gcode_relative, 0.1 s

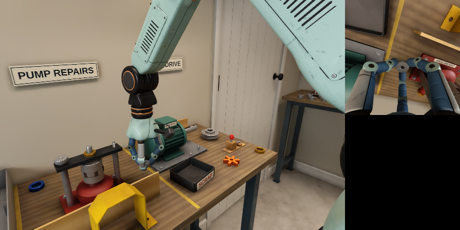R 450 96 67, 0 1 -100, 12 99 1, 23, tips 0 -20 146, 17 10 145, -17 10 145. Base. Camera -28 329 390, 77 -55 -31, -58 -81 -2

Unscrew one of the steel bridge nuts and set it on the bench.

G91 G1 X0.1 Y0.0 Z-11.9 A0.0 B0.0 C-3.2 S8.6
